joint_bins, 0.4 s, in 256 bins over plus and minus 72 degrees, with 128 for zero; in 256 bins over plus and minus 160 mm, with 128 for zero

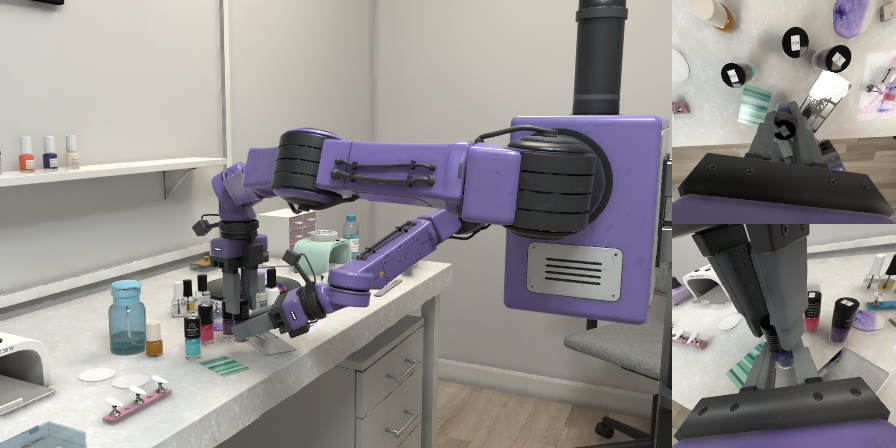R joints 69 22 79 90 -21 53 80, 622 42 48, 84 38 -38, 41 -91 0, 27. L joints 94 6 72 50 -47 -94 -123, 623 43 94, 0 0 -100, -24 -97 0, 27. Torso joints 684. Camera -66 995 423, 46 -88 -16, -89 -46 0

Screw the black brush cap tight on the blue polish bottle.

128 128 128 128 128 128 128 57 128 128 128 128 128 128 128 58 128
